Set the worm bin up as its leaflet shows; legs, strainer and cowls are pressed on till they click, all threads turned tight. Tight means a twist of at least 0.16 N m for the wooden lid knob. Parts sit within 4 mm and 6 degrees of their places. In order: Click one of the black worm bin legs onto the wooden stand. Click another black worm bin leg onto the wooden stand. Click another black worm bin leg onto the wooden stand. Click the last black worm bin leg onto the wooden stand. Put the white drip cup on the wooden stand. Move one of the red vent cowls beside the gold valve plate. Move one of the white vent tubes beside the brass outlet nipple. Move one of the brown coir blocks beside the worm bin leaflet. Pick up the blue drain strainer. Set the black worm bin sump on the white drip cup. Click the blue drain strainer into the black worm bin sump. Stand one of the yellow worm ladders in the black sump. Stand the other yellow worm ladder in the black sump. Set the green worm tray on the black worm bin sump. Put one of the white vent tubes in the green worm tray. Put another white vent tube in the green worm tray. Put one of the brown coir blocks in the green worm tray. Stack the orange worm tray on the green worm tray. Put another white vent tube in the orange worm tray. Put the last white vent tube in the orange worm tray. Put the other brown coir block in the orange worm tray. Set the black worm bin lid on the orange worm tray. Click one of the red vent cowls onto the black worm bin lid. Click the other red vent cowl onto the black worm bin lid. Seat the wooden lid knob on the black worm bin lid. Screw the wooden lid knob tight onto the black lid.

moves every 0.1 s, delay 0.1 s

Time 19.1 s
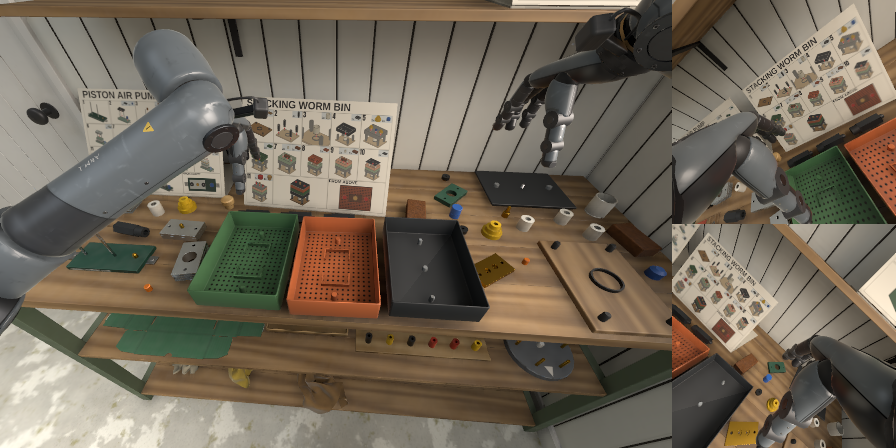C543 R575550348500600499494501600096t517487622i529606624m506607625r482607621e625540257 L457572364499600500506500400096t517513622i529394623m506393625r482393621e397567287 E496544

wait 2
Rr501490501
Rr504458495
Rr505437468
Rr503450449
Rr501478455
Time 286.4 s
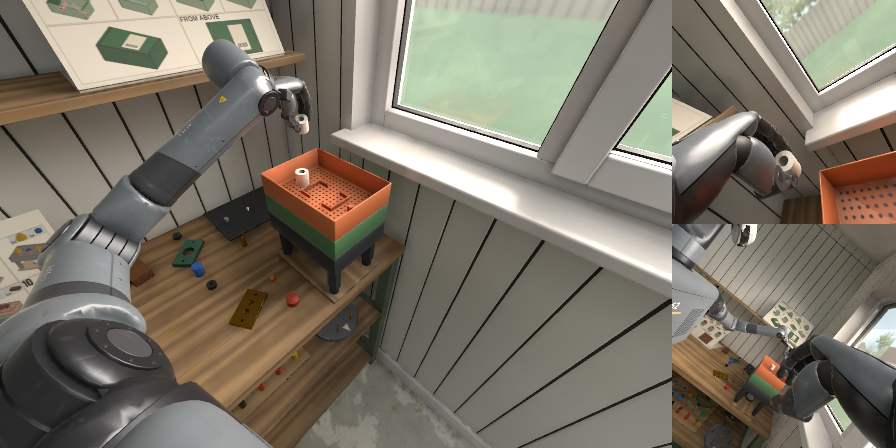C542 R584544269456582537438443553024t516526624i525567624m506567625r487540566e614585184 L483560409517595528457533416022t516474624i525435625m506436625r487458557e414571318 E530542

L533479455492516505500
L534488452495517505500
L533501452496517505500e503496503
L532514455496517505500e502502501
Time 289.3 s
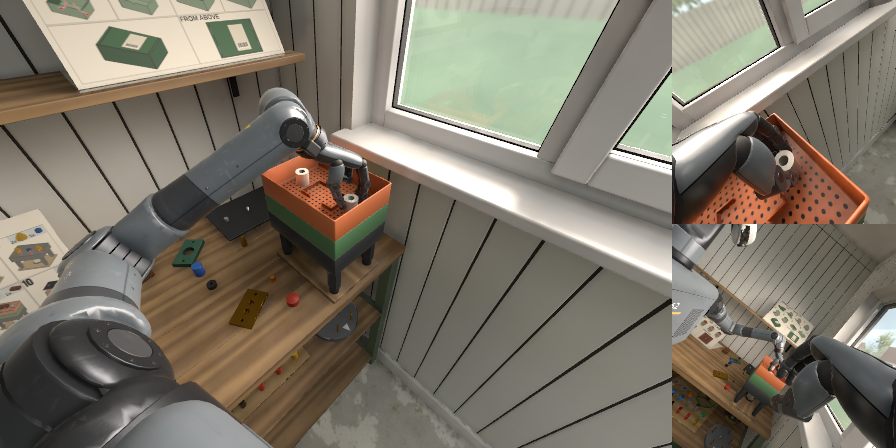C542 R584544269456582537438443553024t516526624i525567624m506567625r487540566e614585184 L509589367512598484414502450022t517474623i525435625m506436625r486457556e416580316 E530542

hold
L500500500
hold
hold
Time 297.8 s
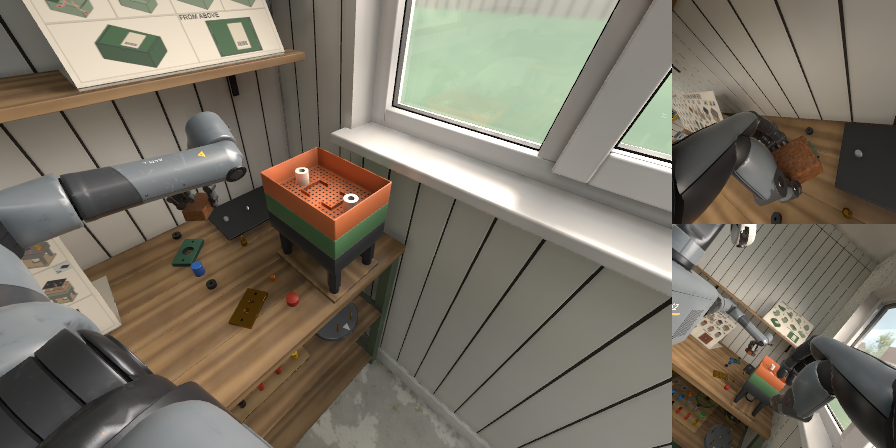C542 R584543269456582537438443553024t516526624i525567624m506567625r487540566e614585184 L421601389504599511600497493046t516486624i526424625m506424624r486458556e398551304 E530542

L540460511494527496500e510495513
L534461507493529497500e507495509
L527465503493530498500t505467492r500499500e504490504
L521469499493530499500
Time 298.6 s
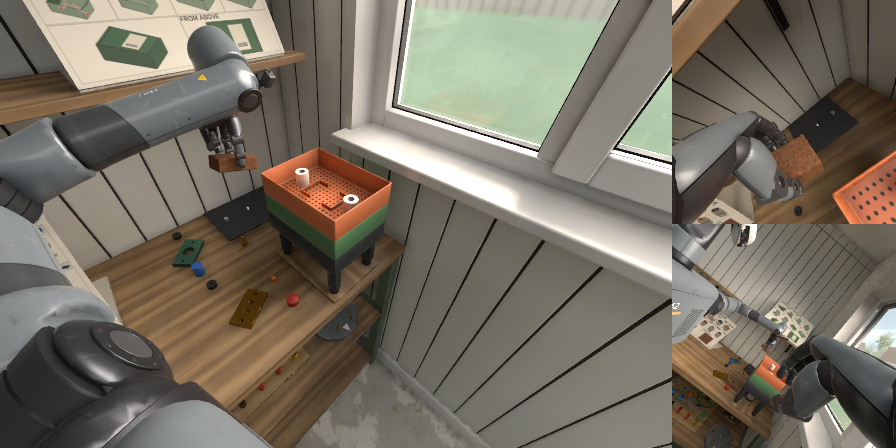C542 R584544269456582537438443553024t516526624i525567624m506567625r487540566e614585184 L444574390506598483560483422046t518486624i526424625m506424624r486457556e401544308 E530542

L520487489492530499500
L527489489493530497500
L536492490494530495500
L546494491495529493500
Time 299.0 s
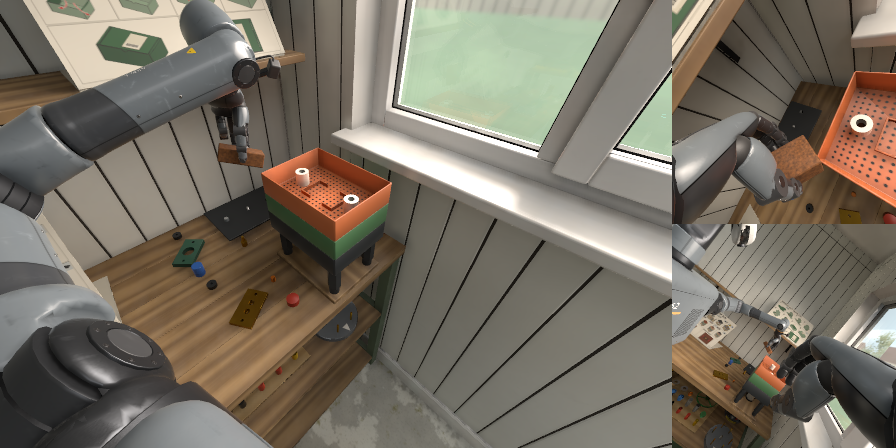C542 R584544269456582537438443553024t516526624i525567624m506567625r487540566e614585184 L454568384497596471520472406046t518486624i526424625m506424624r486457556e403546311 E530542

L553495491497529491500
L554498492500529489500t502467492
L551505494503528488500
L546516497507526486500
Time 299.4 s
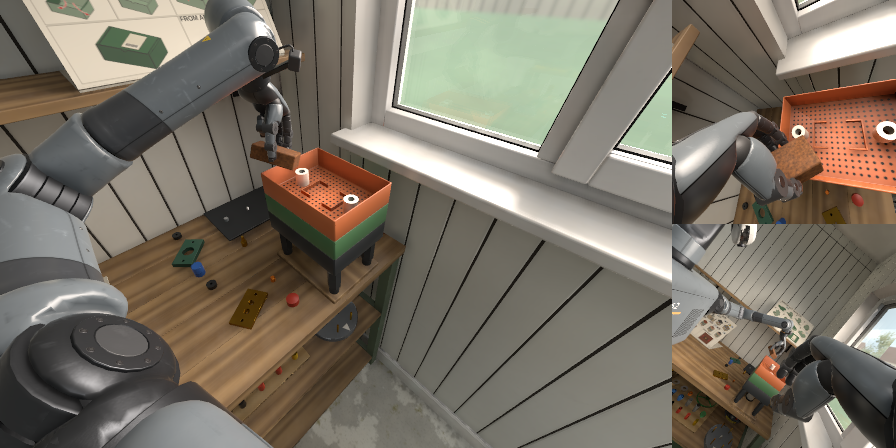C542 R584544269456582537438443553024t516526624i525567624m506567625r487540566e614585184 L476567381497595470474470408046t517486624i526424625m506424624r486457556e410554318 E530542

L539525500509524484500e501532498
L529528500510522485500e499535494
L521526499509519488500e496529491
L513524498507514491500
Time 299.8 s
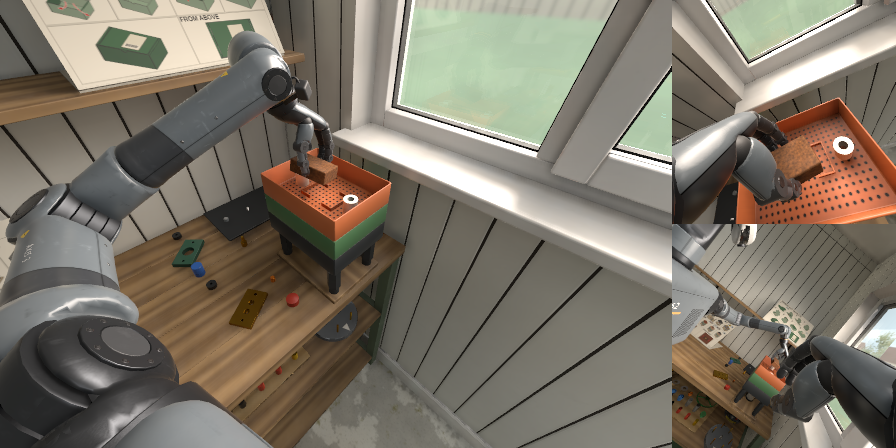C542 R584544269456582537438443553024t516526624i525567624m506567625r487540566e614585184 L492578381508598482438491422046t517486624i526424625m506424625r486457556e410567317 E530542

L507521497505509494500
L503511499
hold
L500500500500500500500
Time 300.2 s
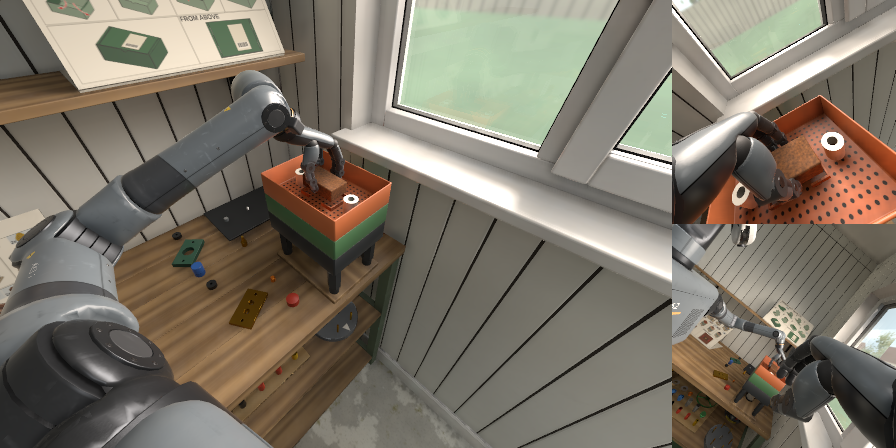C542 R584544269456582537438443553024t516526624i525567624m506567625r487540566e614585184 L495584380513598487430500429046t517486624i526424625m506424625r486457556e409571315 E530542

hold
hold
L500500500
L499502500499500499500
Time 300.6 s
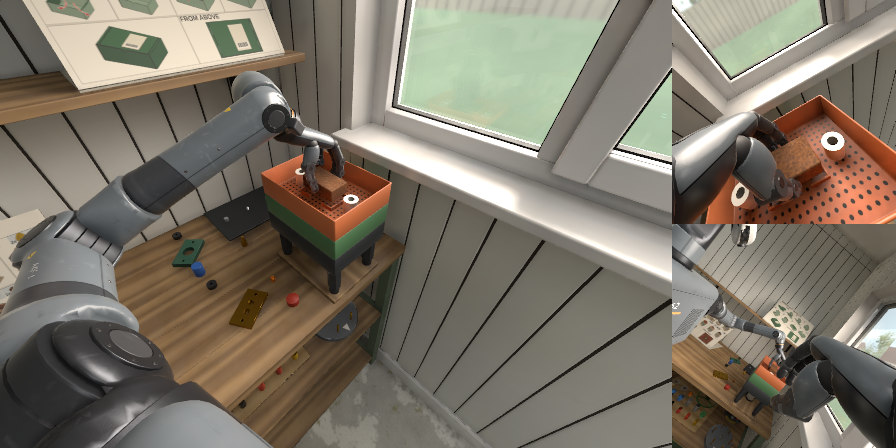C542 R584544269456582537438443553024t516526624i525567624m506567625r487540566e614585184 L495584380513598487430500429046t517486624i526424625m506424625r486457556e409571315 E530542

L499505501499501498500
L499506501499501498500
L500506501
L500505501500500499500
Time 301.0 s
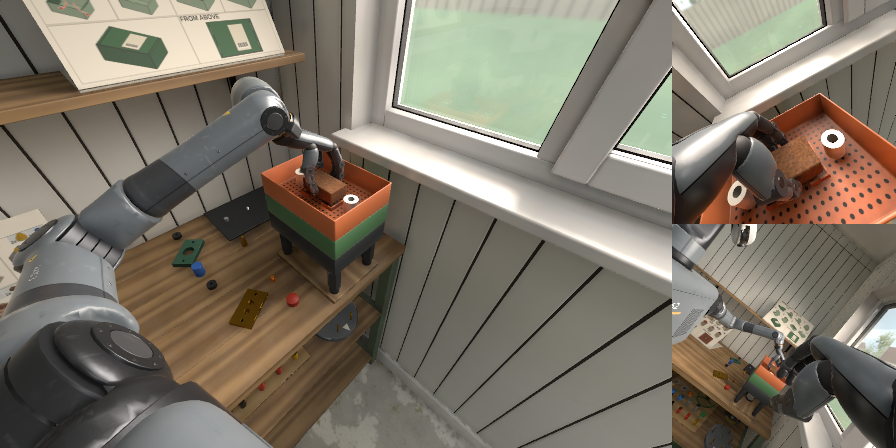C542 R584544269456582537438443553024t516526624i525567624m506567625r487540566e614585184 L495587381515598485429500430046t517486624i526424625m506424625r486457556e409573314 E530542

L500505500
L500505499
L500505499
L500506500
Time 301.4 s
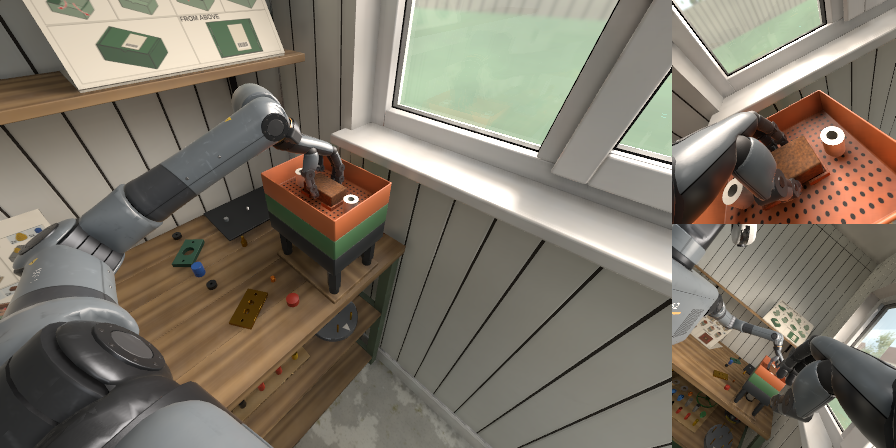C542 R584544269456582537438443553024t516526624i525567624m506567625r487540566e614585184 L495589381516598485429501430046t517486624i526424625m506424625r486457556e409574313 E530542

L500506500
L500504500
L500500500
hold
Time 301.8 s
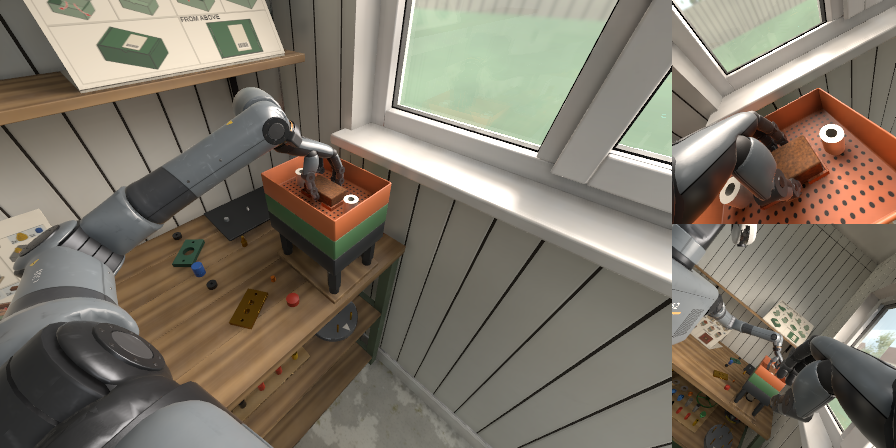C541 R584544269456582537438443553024t516526624i525567624m506567625r487540566e614585184 L495590381515598485429501430046t517486624i526424625m506424625r486457556e409574313 E530542

hold
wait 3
L499500500t502480497i499510499m500510498
L499499500t500497500i500502500m500502500
L500499500t500501500i500499500m500499500
